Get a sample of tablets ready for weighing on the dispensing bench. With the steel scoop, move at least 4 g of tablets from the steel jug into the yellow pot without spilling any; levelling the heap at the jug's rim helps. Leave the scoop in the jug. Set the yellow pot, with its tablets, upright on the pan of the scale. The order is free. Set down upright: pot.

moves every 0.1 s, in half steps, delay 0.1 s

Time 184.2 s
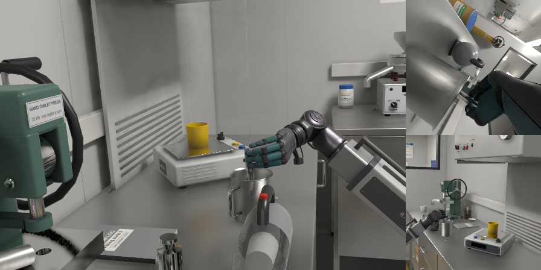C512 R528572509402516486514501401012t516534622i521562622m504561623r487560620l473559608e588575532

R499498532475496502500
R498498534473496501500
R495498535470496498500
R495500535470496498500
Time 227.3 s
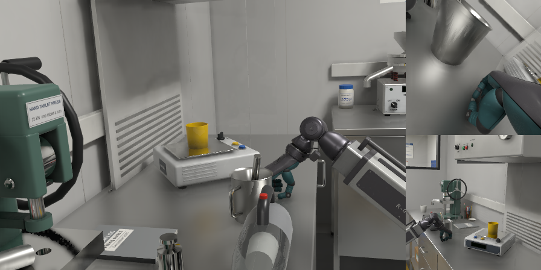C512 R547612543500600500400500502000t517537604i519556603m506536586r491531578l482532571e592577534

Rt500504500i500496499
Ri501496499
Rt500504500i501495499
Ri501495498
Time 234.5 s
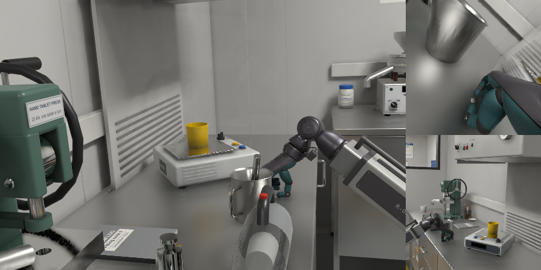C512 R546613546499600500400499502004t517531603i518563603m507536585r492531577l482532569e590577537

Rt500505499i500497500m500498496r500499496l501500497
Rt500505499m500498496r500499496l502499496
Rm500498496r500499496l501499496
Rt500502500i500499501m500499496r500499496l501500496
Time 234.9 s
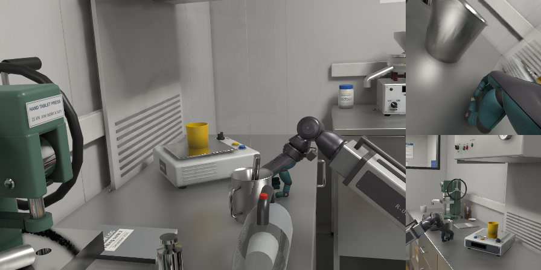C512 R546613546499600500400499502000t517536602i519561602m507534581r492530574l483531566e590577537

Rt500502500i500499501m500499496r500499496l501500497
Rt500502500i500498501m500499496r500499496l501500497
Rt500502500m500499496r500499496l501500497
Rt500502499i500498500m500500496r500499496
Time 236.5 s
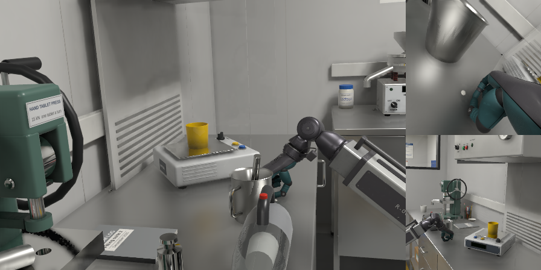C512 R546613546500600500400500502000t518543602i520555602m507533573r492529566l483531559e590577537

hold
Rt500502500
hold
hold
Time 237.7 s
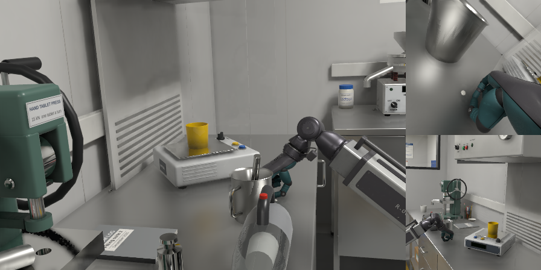C512 R546613546500600500400500502000t518543602i520555602m507533573r492529566l483531559e590577537

hold
hold
hold
hold
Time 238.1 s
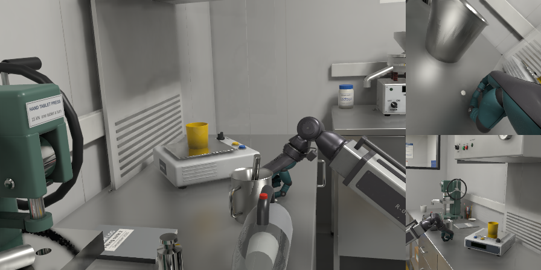C512 R546613546500600500400500502000t518543602i520555602m507533573r492529566l483531559e590577537

hold
hold
hold
hold
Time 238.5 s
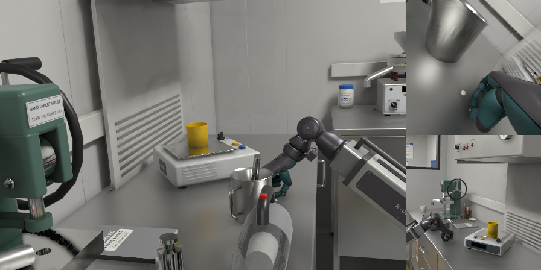C512 R546613546500600500400500502000t518543602i520555602m507533573r492529566l483531559e590577537

hold
hold
hold
hold
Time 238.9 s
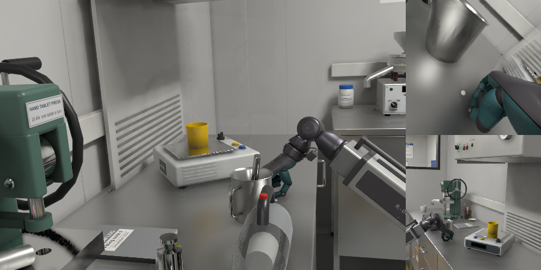C512 R546613546500600500400500502000t518543602i520555602m507533573r492529566l483531559e590577537

hold
hold
hold
hold
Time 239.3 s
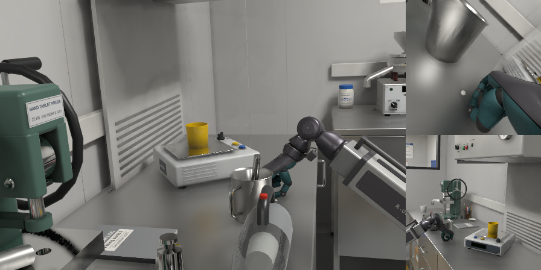C512 R546613546500600500400500502000t518543602i520555602m507533573r492529566l483531559e590577537

hold
hold
hold
hold
hold
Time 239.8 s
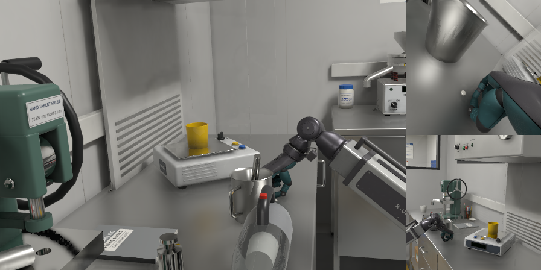C512 R546613546500600500400500502000t518543602i520555602m507533573r492529566l483531559e590577537

hold
hold
hold
hold
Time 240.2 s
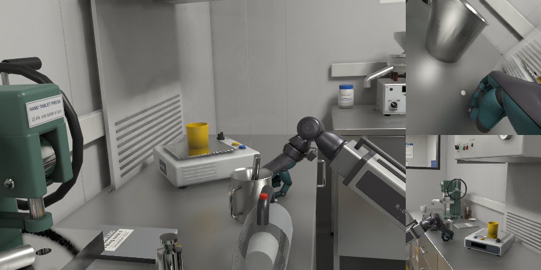C512 R546613546500600500400500502000t518543602i520555602m507533573r492529566l483531559e590577537

hold
hold
hold
hold
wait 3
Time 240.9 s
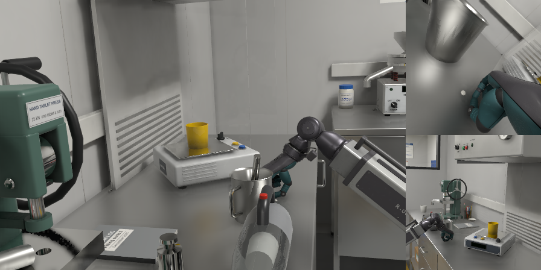C512 R546613546500600500400500502000t518543602i520555602m507533573r492529566l483531559e590577537

hold
hold
hold
hold
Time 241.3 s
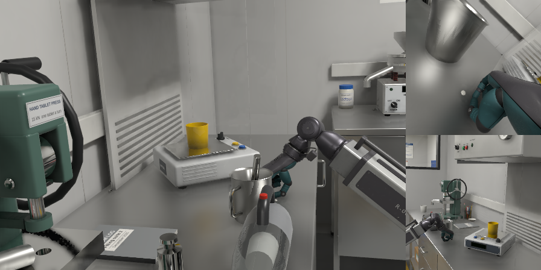C512 R546613546500600500400500502000t518543602i520555602m507533573r492529566l483531559e590577537

hold
hold
hold
hold
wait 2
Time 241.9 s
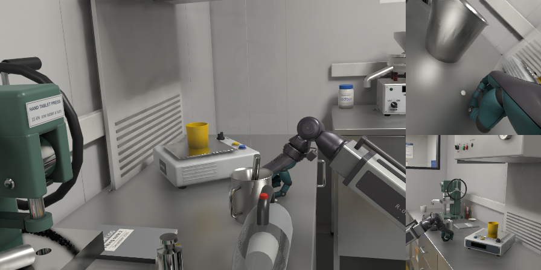C512 R546613546500600500400500502000t518543602i520555602m507533573r492529566l483531559e590577537

hold
hold
hold
hold
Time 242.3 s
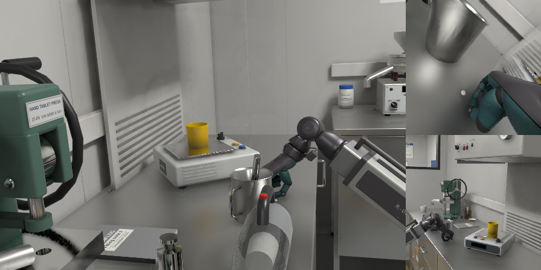C512 R546613546500600500400500502000t518543602i520555602m507533573r492529566l483531559e590577537

hold
hold
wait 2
R498482499
R502460495
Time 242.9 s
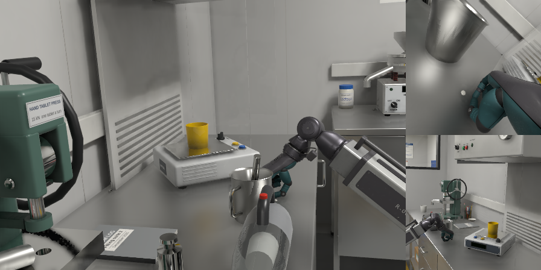C512 R546613546500600500400500502000t518543602i520555602m507533573r492529566l483531559e590577537

R518446469
R532446447
R525464459
R507486484
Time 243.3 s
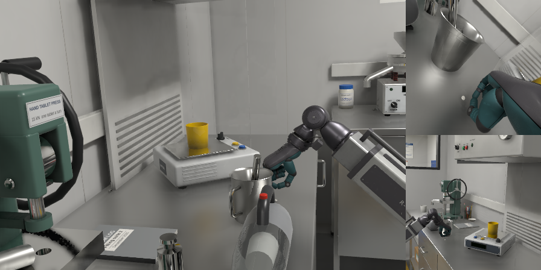C512 R550603540499600500400499502000t518543603i519555602m507533573r492529566l483531559e593569532

hold
hold
Rt501500500i500499500m500500501r499500500l500500502
Rt500499501i499501502
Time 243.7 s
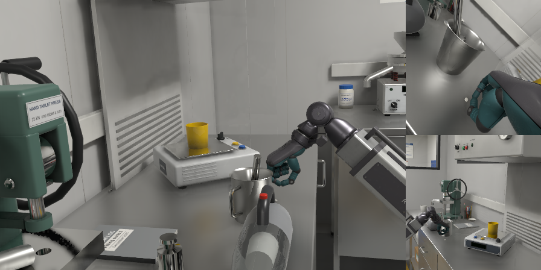C512 R551601538500600500400500502000t518543603i519555602m507533573r492529566l483531559e594567531

Rt501491508i498511511m500500503
Rt499475517i496529517m500502505r500500503l501500502
Rt500458517i496539513m500503506l501500504
Rt499460510i499533505m499503509r500502509l500501509
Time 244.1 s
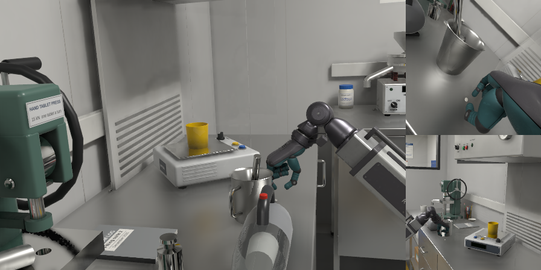C512 R551601538500600500400500502013t518526616i516575618m507534577r492529569l483531561e594568531

Rt498473502
Rt498487499i501508498m500501506r499502506
Rt499494500i500504499l500501502
Rt499498500m500500502l500501502
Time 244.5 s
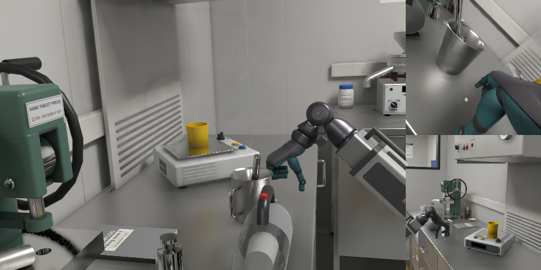C512 R551601538500600500400500502062t516492622i516601619m506536586r491531577l482531569e594568531

Rt500503500i500499500l500501502
Rt500507500i500495502
Rt500509500i500492502
Rt499510500i499492502
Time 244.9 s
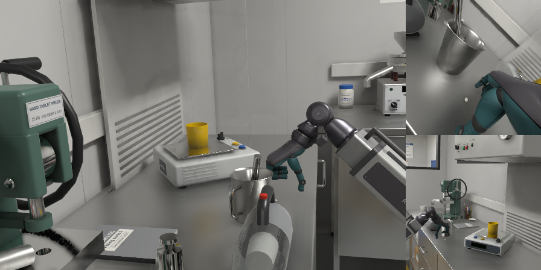C512 R551601538500600500400500502058t516495622i516599620m506536587r491532578l482532570e594568531

Rt499511500i499492502
Rt500511500i500494502
Rt500510500i500493501
Rt500507500i500491501
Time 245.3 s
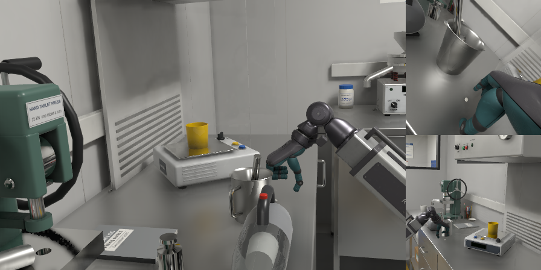C512 R551601538500600500400500502040t515508622i515590622m506536587r491532578l482532570e594568531

Rt500506500i500490501
Ri500489501
Rt500504500i500489500
Rt500505500i500493500
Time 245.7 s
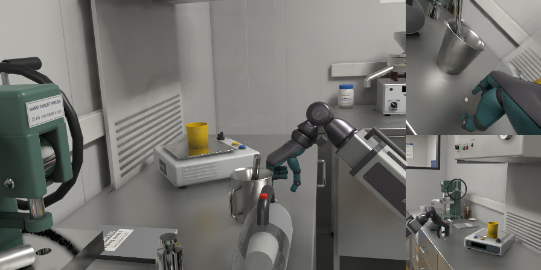C512 R551601538500600500400500502027t515515622i515579623m506536587r491532578l482532570e594568531

Rt500506500i500496500
Rt500507500i500495500
Rt500507499i500492499
Rt500508499i500492499
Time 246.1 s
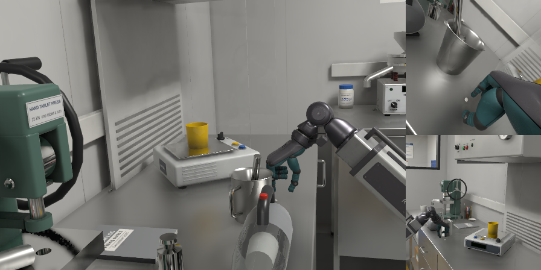C512 R551601538500600500400500502015t515523622i515569623m506536587r491532578l482532570e594568531

Rt500504500
Rt500503500i500499500
Rt500503500
Rt500502499i500502500
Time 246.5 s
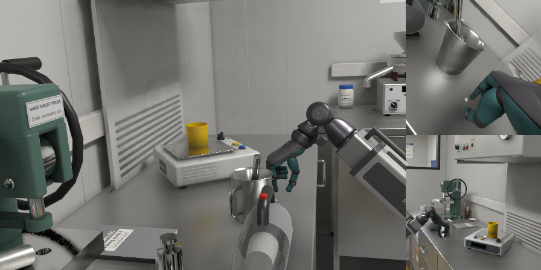C512 R551601538500600500400500502007t515528622i516563622m506536587r491532578l482532570e594568531

Rt501508498i501494499m500499498r500499498l501500499
Rt500502500i500499500m500501500r500500499l500500501
Rt500502500i500496499m500500499l500500501
Rt499498501i499502500m500500501
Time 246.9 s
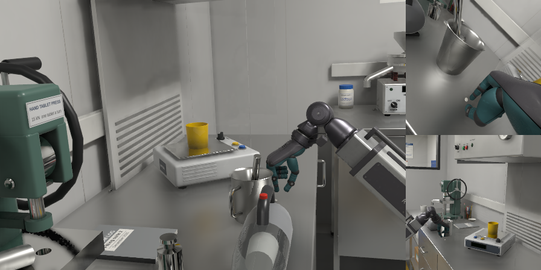C512 R551601538500600500400500502000t516534621i516561622m506536586r491531578l482532569e594568531

Ri500502500
R492506499
R483514499
R478518499
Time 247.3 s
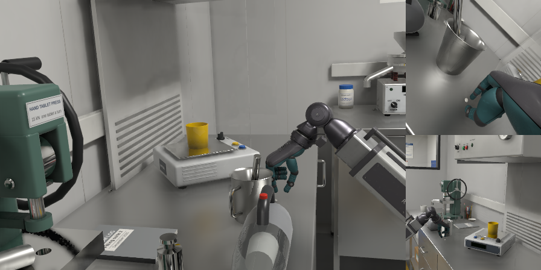C512 R550602538500600500400500502002t515532622i516563622m506536587r491532578l482532570e594568531

R478516499
R486508498
hold
R498502499
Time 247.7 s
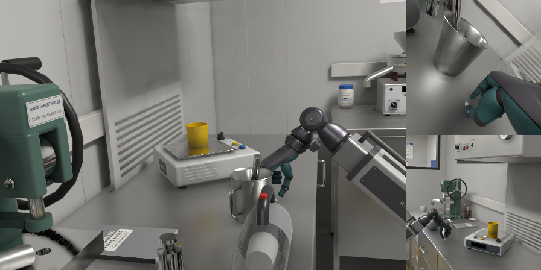C512 R546605538500600500400500502003t515532622i516563622m506536587r491532578l481532570e591570531

hold
R498500499
hold
hold
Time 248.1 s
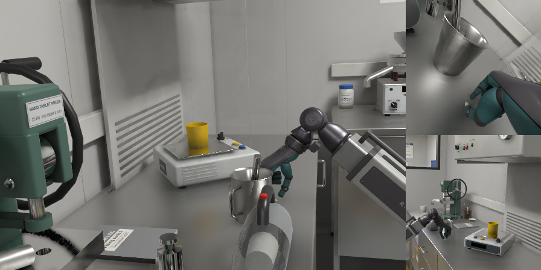C512 R546605539500600500400500502003t515532622i516563622m506536587r491532578l481532570e591570531

hold
hold
hold
hold
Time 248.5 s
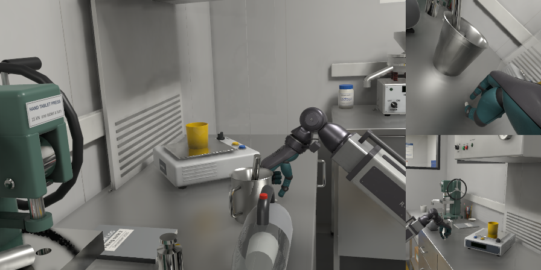C512 R546605539500600500400500502003t515532622i516563622m506536587r491532578l482532570e591570531

hold
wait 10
R498510499500500496500
R496520498500500491500
R496520498500500491500
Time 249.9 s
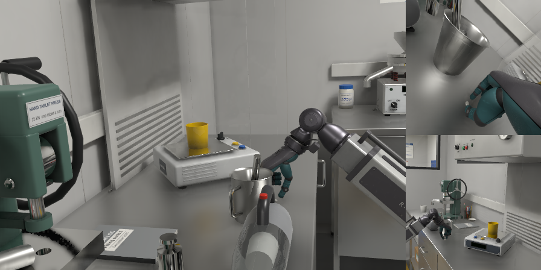C512 R546606539502600500400502502003t515532622i516563622m506536587r491532578l482532570e590571531

R496512498
R498508499501500498500t500501500i499506501
R498508499t501507498i500501500m500500498r500499498l501500499
Rt501513496i501494499m500498496r500499496l502499496
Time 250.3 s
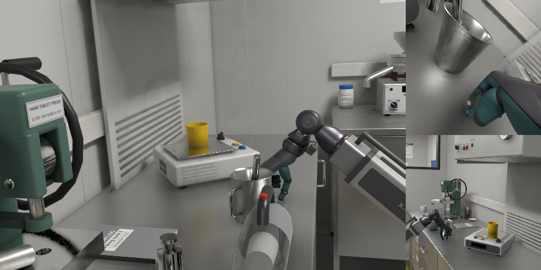C512 R546608538504600500400504502002t515532622i516563622m506536587r491532578l482532570e588572531

Rt501514495i501491498m500498496
Rm500498496r500499496l502500496
Ri501492498m500498496r500499496l502500496
Rt500505499m500498496r500499496l501500496
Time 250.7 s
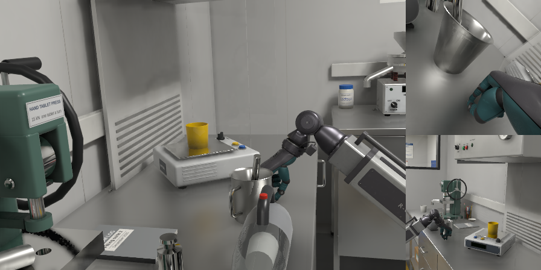C512 R546608539504600500400504502000t516544618i516558621m506535583r491531574l483531565e588572531

Ri501495499m501498496r500499496l501499496
Rm501499496r500499496l500499496
Rt498489504i499505501m500501503r500501504l500500503
Rt498484504i499508501m500501505r500501504l499502511
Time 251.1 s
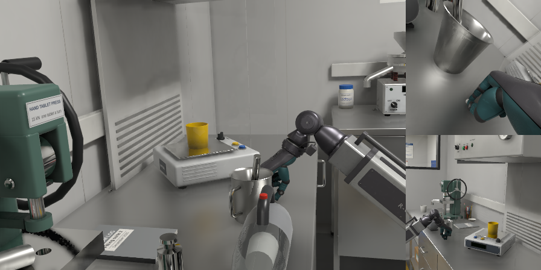C512 R546608539504600500400504502000t517545618i517556621m507535581r491529570l483530560e588572531

Rt498484504i499510502
Ri499510502m500501503r500501503l499502505
R498508499501500498500t499491502i499510501r500501502l500501502
R498508499t499492502i498509501l500501502
